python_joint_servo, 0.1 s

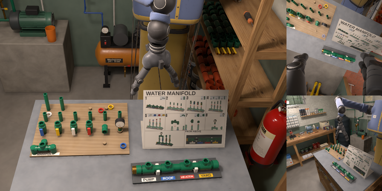R joints 114 22 -113 99 -71 19 51, 775 -36 1255, 0 2 -100, -44 90 2, 152, tips 0 -92 177, 15 90 178, -15 90 178. Torso joints 915. Base. Camera 1747 -44 2092, -73 -3 -68, -8 100 5
arm.servo_j([1.983, 0.376, -1.978, 1.736, -1.240, 0.338, 0.885])
arm.gripper.move(0.152)
arm.move_thumb(0.000, -0.092, 0.177)
arm.move_index(0.015, 0.090, 0.178)
arm.move_middle(-0.015, 0.090, 0.178)
torso.move(0.915)
base.move(0.000, 0.000, 0.000)

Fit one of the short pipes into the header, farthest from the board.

arm.servo_j([1.993, 0.369, -1.988, 1.737, -1.242, 0.332, 0.882])
